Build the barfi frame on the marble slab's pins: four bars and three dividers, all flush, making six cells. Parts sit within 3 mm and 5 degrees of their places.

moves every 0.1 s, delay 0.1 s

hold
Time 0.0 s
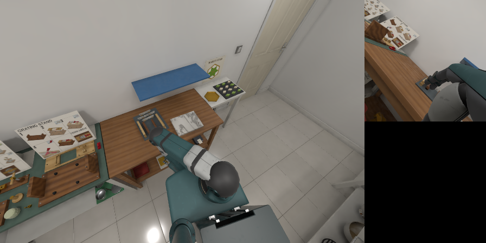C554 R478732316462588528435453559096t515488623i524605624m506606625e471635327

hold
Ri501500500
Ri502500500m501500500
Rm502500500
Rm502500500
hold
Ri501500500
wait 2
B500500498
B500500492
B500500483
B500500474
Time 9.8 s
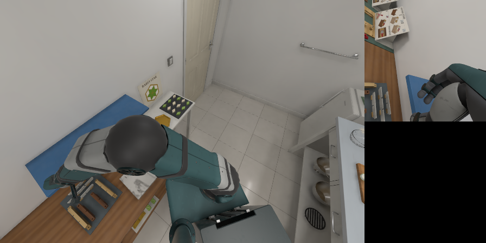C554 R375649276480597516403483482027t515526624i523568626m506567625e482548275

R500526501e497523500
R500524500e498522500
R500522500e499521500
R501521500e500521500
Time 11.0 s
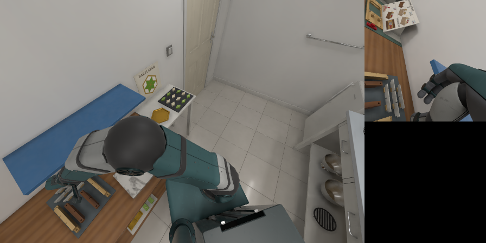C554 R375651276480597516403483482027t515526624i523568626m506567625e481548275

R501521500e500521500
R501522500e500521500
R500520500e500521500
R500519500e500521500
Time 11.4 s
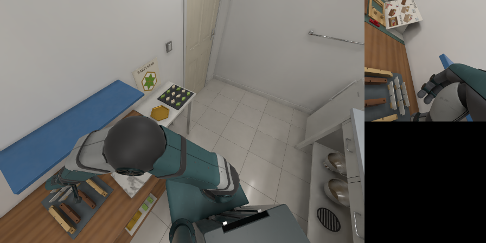C554 R375651276480597516403483482027t515526624i523568626m506567625e481548275

R500520500e500521500
R500522500e500521500
R500522500e500521500
R500521501e500521500
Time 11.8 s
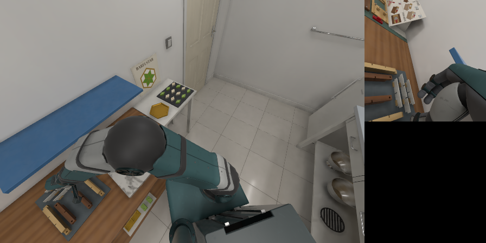C554 R375651276480597516403483482027t515526624i523568626m506567625e481549275

R501520501e501520500
R501520500e500520500
R500519500e500520500
R500520500e500521500
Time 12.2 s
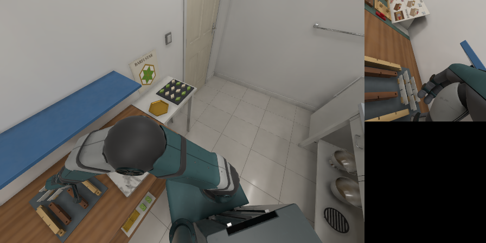C554 R375651276480597516403483482027t515526624i523568626m506567625e481548275

R500521500e500521500
R501520500e500521500
R500518500e501520500
R500515500e503519500
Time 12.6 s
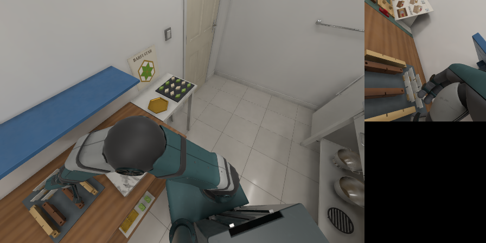C554 R375651276480597516403483482027t515526624i523568626m506567625e481548275

R500511500e503514500
R500506500e501508500
hold
hold
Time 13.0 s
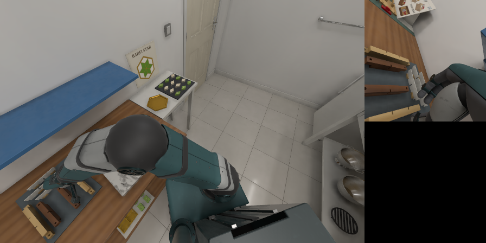C554 R375649276480597516403483482027t515526624i523568626m506567625e482548275

R499501499
R494504494503496500500
R487506488506492500500
R478510480509488500500
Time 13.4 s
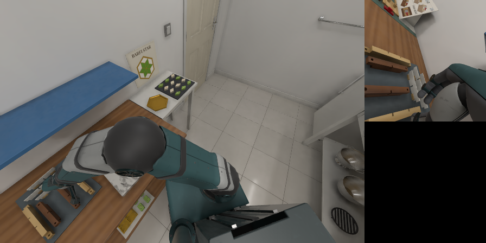C554 R373650275479596518404483477027t515526624i523568626m506567625e481549275

R471513473512485500500
R465516468514481501500
R461518464516479502500
R459519462517479503500
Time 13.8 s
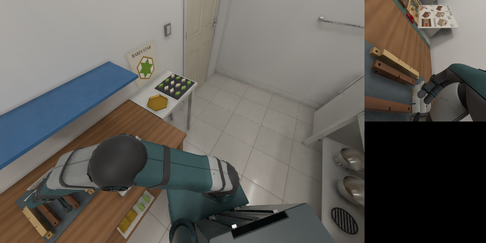C554 R360655264473592530412490453027t515526624i523568626m506567625e472557271

R459519461517479503500
R460518461516479503500
R463518464515481504500
R469519470513484504500
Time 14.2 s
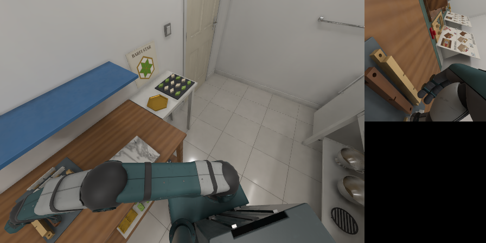C554 R342663249460582541431502428027t515526624i523568626m506567625e460575264

R477520477510488503500
R486521486506493502500
R494521493502497502500
R498514497
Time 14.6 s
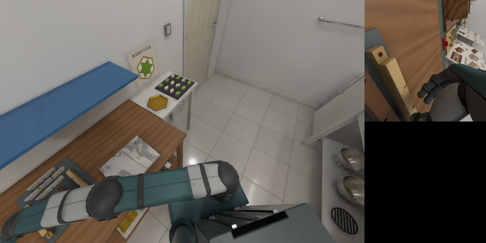C554 R333671241451576544442510419027t515526624i523568626m506567625e454593259

R500505498500499501500
hold
R501500500500500500500
hold
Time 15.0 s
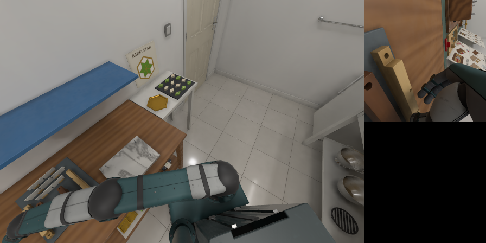C554 R333674241450575544443509418027t515526624i523568626m506567625e453596258

hold
hold
hold
R500500501
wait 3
R500506499
R500513499500499501500
R500516499
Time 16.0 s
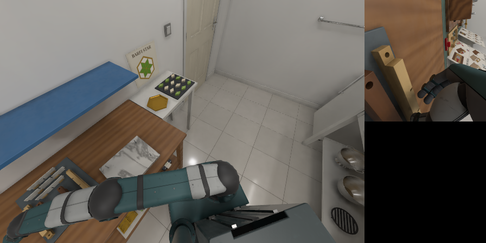C554 R333675241450575544443509419027t515526624i523568626m506567625e453597258

R500513500
R500508500500500500500
hold
hold
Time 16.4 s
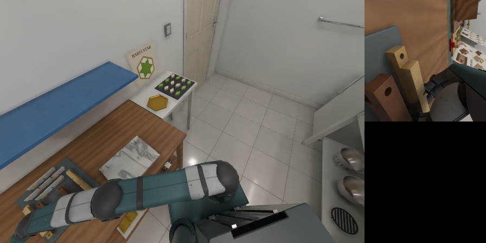C554 R333680241450575544443509418027t515526624i523568626m506567625e453601258

Rt500506500i500494500m500495500
hold
Ri500493500
Rt500505500i500493499m500495500
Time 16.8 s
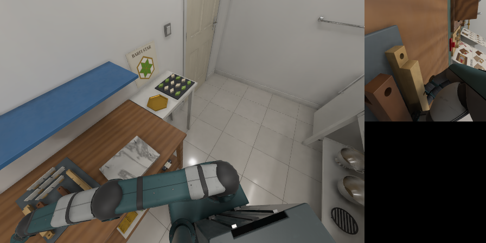C554 R333680241450575544443509418019t515530625i523563626m506564625e453601258

Rt501503499i500497499m500499499
Rt501507498i500496499m500498499
Rt501512496i499496498m500497498
Ri499495498
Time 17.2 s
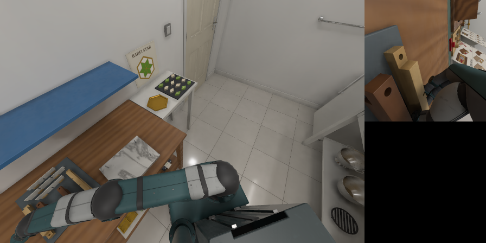C554 R333680241450575544443509418017t515530624i524562626m506563625e453601258

Ri499493498m500495498
hold
hold
R500488500
R501475500
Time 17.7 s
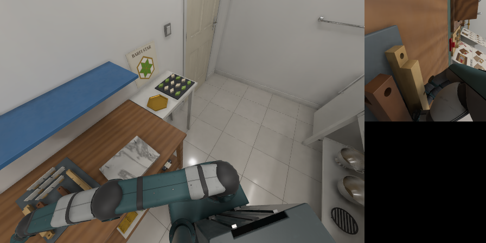C554 R333680241450575544443509418016t515531624i524562626m506563625e453601258

R502461500499501501500
R508457501498502501500
R527469505
R546486509
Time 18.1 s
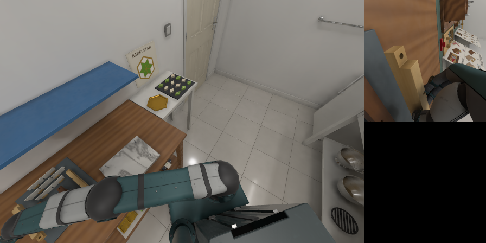C554 R334667241449575543442507419016t515531624i524562626m506563625e455589259

R548496509
R538500507
R521502505
hold
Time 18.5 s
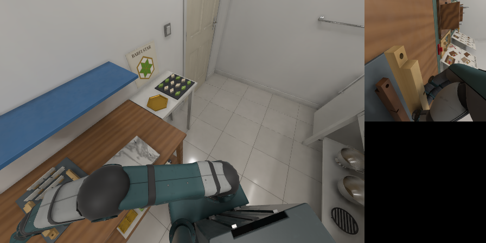C554 R352663244449575543442507419016t515531624i524562626m506563625e464570260

Rt502510497
hold
hold
R501499500 B500500495
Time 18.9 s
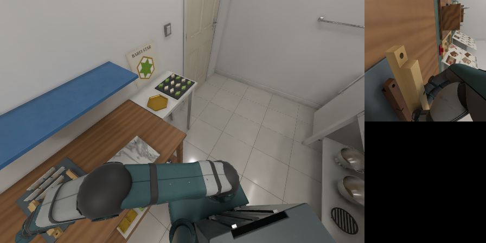C554 R354663244449575543442507419016t515531624i524562626m506563625e465568261

B500500486
B500500474
R500500501 B500500464
R500500502 B500500454
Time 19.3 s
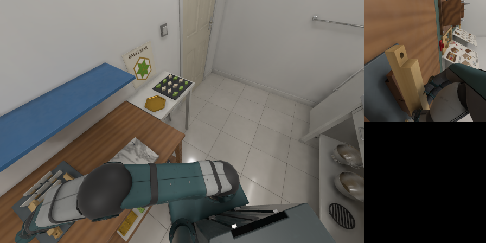C554 R354663244450575543442507419016t515531624i524562626m506562625e465568261

B500500445
B500500437
B500500431
R500499501 B500500426
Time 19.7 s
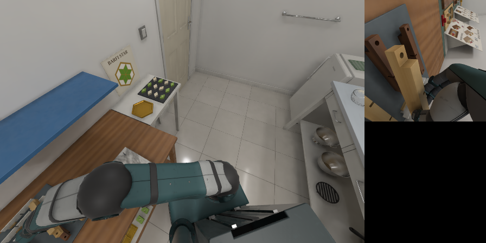C554 R354663245450575543442507419016t515531624i524562626m506562625e465568261

B500500422
B500500419
B500500418
B500500419
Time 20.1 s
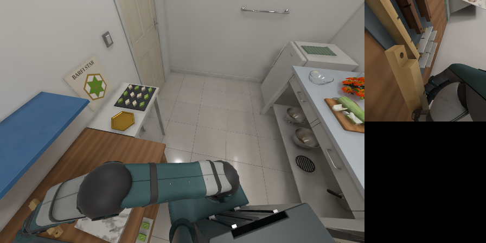C554 R354663245450575543442507419016t515531624i524562626m506562625e465568261

B500500422
B500500425
B500500430
B500500437
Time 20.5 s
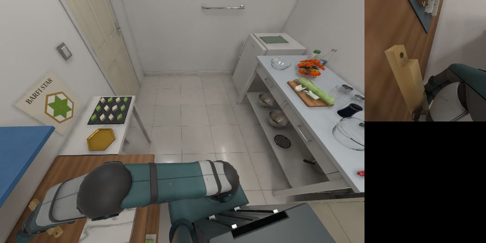C554 R354663245450575543442507419016t515531624i524562626m506562625e465568261

B500500445
R501499499 B500500454
B500500463
B500500474
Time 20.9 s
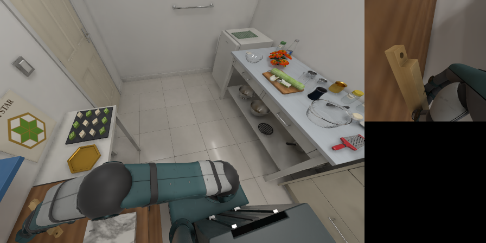C554 R354663245450575543442507419016t515531624i524562626m506562625e465568261

R500500499 B500500485
R500500498
B496500500
B489500501
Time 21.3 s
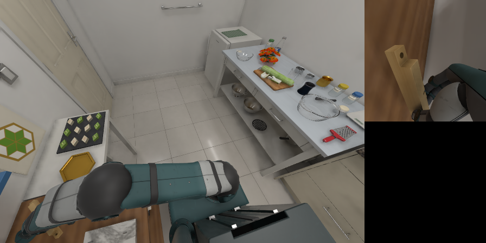C554 R354663244450575543442507419016t515531624i524562626m506562625e465568260

R501499500 B481500501
B475500501
B469500501
B463500500
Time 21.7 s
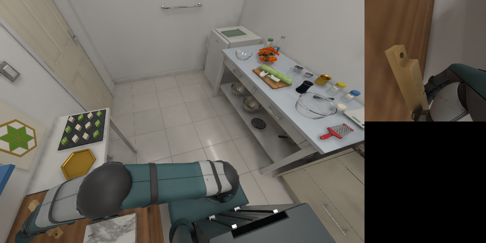C554 R354663244450575543442507419016t515531624i524562626m506562625e465568260

B457500500
B452500500
B447500500
B442500500
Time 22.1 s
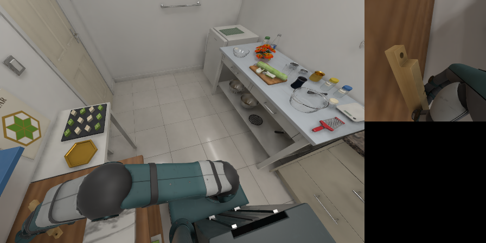C554 R354663244450575543442507419016t515531624i524562626m506562625e465568260

B438500500
R500500499500500500500 B434500500
R500500500 B431500500
B429500500
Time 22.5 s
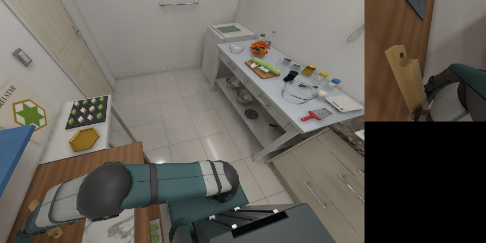C554 R354663244450575543442507419016t515531624i524562626m506562625e465568260

R501499500 B427500500
B426500500
B425500500
B425500499
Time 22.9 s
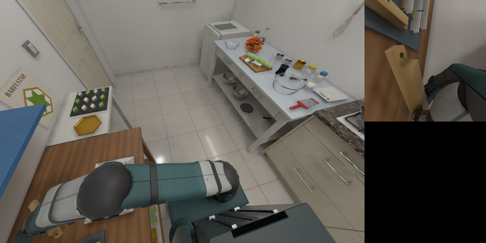C554 R354663244450575543442507419016t515531624i524562626m506562625e465568260

B425500499
B427500500
B429500500
Rt502510498i498492498 B431500500
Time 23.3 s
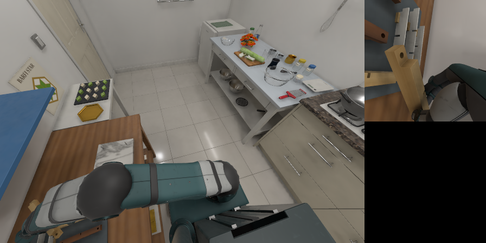C554 R354663244450575543442507419016t515531624i524562626m506562625e465568261

B434500500
B438500500
B442500500
B446500500
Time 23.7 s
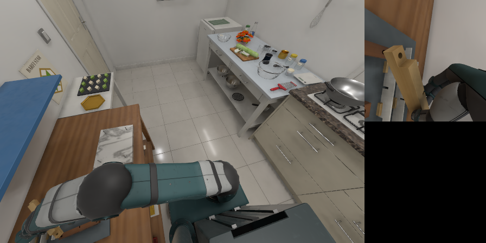C554 R354663244450575543442507419016t515531624i524561626m506562625e465568261

B451500500
B457500500
B463500500
B468500500
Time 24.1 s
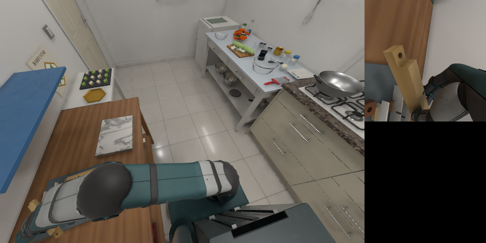C554 R354663245450575543442507419016t516531625i523561626m506562625e465568261

B475500500
B482500500
B488500500
hold
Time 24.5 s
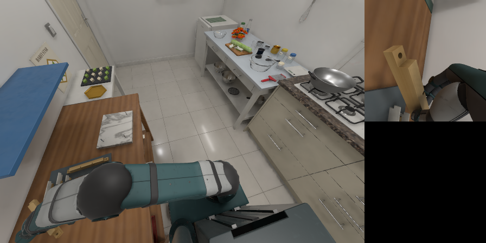C554 R354663245450575543442507419016t516531625i523561626m506562625e465568261

hold
hold
hold
hold
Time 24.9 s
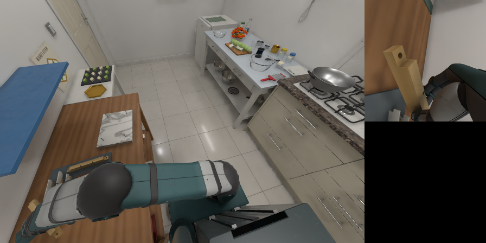C554 R354663244450575543442507419016t516531625i523561626m506562625e465568260

hold
hold
R505499512500502500500
R510499526500504500500
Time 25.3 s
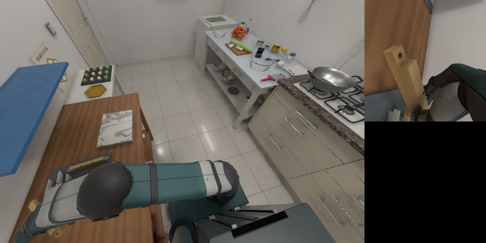C554 R354663244450575543442507419016t516531625i523561626m506562625e465568260

R514499541500506500500
R517500551500508500500
R519499557500509500500t501511497i499493497m500497499
R520499560500510500500
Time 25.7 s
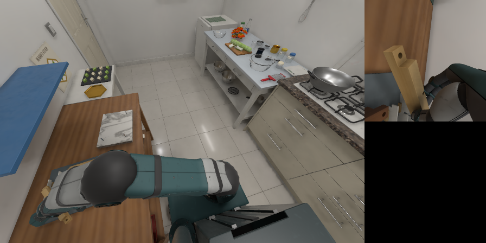C554 R359663260453575547435507424016t516531625i523561626m506562625e468563267

R520499561500510500500
R520499561500511500500
R520499561500511500500
R521500562500511500500
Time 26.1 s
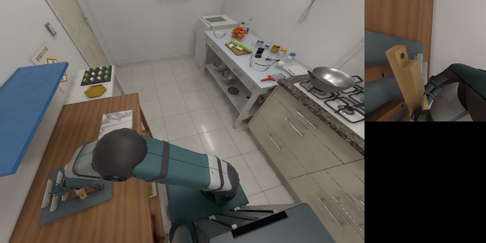C554 R368663284460575552425506434016t515531624i524561625m507562625e472558276

R520499562500511500500
R520499562500511500500
R520499562500512500500
R521499562500512500500
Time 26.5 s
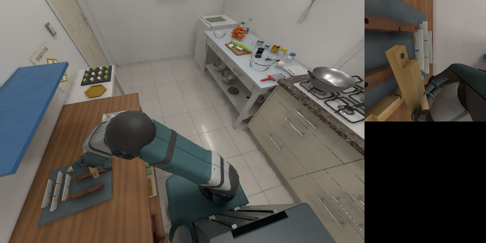C554 R377663310469575558415506447016t515531624i524561625m507562625e475555286

R521499562500512500500
R521499561500511500500
R521499562500511500500
R521499562500511501500
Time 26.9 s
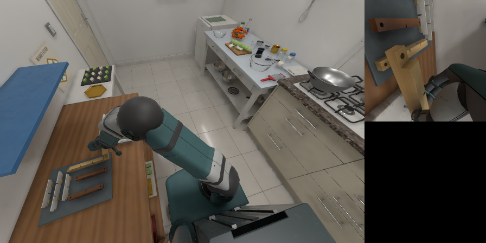C554 R386663335479576562408505462016t515531624i524561625m507562625e478555295

R521499562500511501500
R521499561500511500500
R520499556500510500500
R518501549500509500500
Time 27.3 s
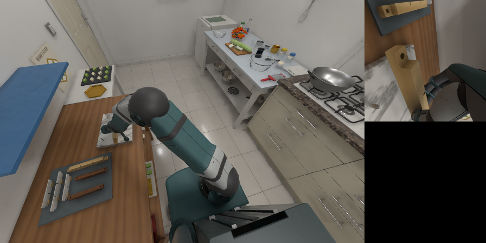C554 R394662360489576565403505478016t515531624i524561625m507562625e481556305

R512506536501506500500
R508512521501503500500
R504510509
R502503504500501501500
